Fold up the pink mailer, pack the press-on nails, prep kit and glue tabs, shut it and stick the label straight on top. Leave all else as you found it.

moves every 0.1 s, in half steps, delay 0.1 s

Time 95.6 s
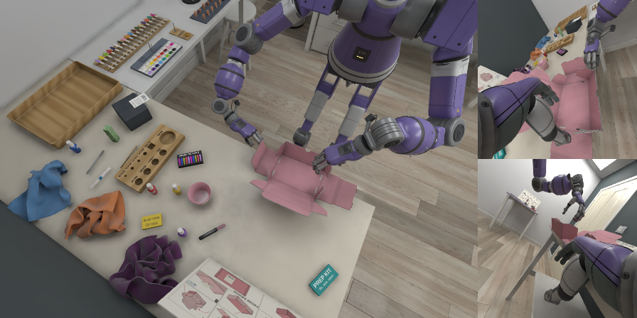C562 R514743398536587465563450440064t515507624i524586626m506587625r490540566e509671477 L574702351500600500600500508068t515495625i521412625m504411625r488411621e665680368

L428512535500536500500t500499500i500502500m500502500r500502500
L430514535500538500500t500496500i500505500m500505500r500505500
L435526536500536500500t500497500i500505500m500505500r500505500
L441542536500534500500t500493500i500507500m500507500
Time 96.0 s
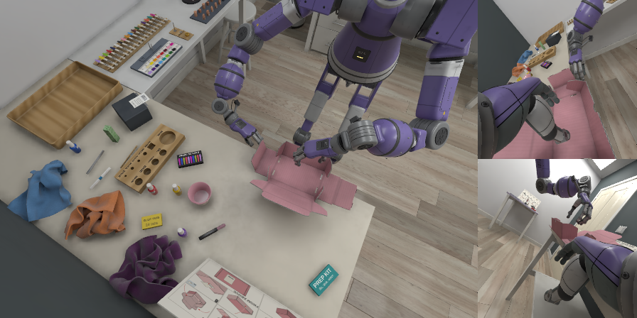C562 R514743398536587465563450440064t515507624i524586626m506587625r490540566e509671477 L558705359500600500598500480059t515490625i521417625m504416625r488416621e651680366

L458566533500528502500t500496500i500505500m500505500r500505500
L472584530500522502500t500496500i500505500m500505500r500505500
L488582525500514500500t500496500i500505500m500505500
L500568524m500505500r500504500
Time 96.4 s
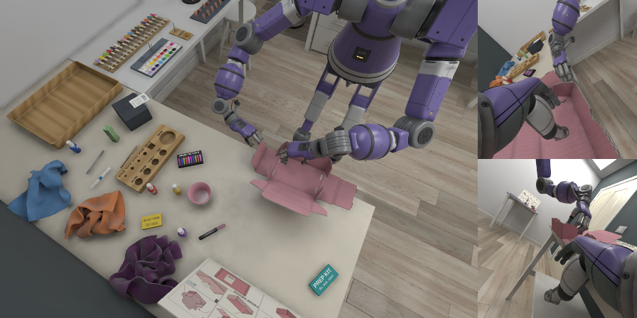C562 R514743398536587465563450440064t515507624i524586626m506587625r490540566e509671477 L550720366500600500592500461046t515484625i521424625m504423625r488423621e642681369

L509538523t500499500i500501500m500501500
L514514525500502502500t501490498i500506499m500503499
L519502523500508500500t501480496i500511498m500505499
L521500515500512500500t502479495i500512497m500506498r500504500
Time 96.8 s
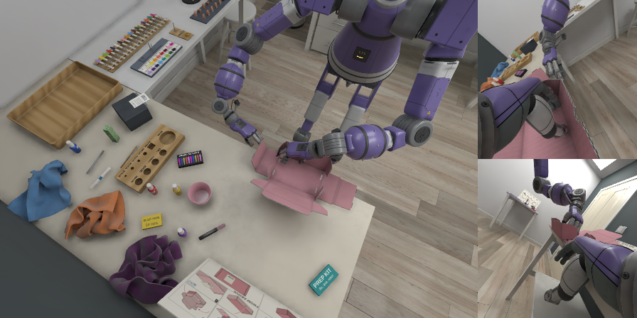C562 R514743398536587465563450440064t515507624i524586626m506587625r490540566e509671477 L552727371500600500591500458035t515478624i521429625m504427625r488426621e644685373

L519490479t503471490i500518495m500510498
L522482443500500500500i500514496m500510498r500506500
L527484426500496500500t501486495m500508499
L535496426t500496500i499506499m500505500r499506500
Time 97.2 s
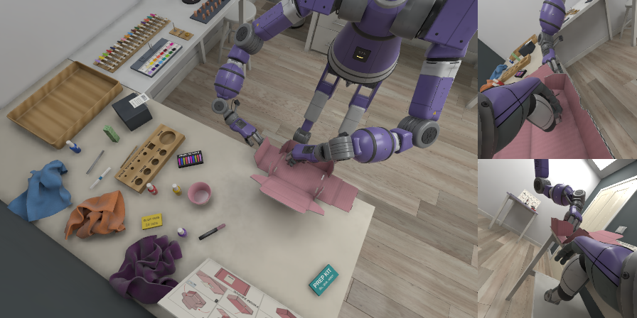C562 R514743398536587465563450440064t515507624i524586626m506587625r490540566e509671477 L556725364500600499589500455000t517452617i521443622m504438623r488431621e647683371

L537504426500498500500t498518508i500494504m500498503r499503500
L532512438500498500500t499508505i500498502m500498502r500503500
L519516461t498516505i500494502m500497502
L505514488m500498501
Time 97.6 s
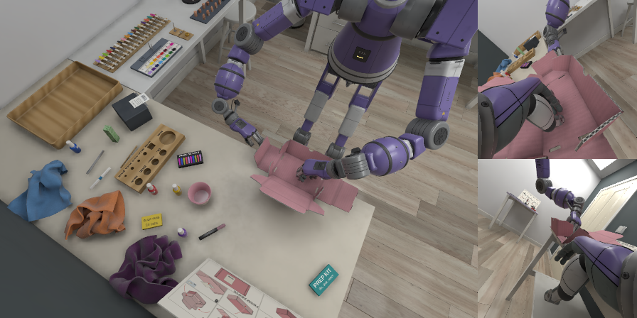C562 R514743398536587465563450440064t515507624i524586626m506587625r490540566e509671477 L564727350500600500590500457008t516462623i521440625m504438625r487435621e651680366

L500514500
L500518500
R500500498 L502518500t499506501i500497501
Li501496501
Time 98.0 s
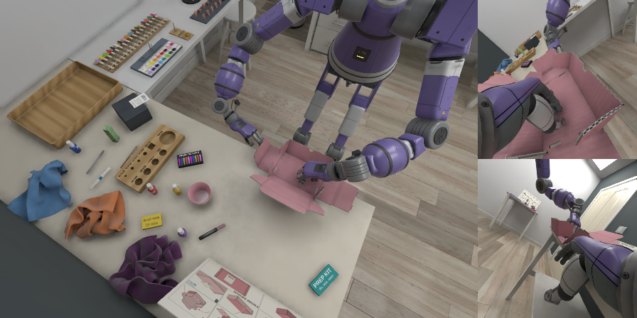C562 R514743398536587465563450440064t515507624i524586626m506587625r490540566e509671477 L564727349499600500590501456013t516466623i521439625m504438625r488436621e651680366

Lt499507502
Lt499507502i501495502m499498501
R502500498 Lt499508502
R513500491 Lt498509502i500494502m499497501
R525500484 Lt498509502
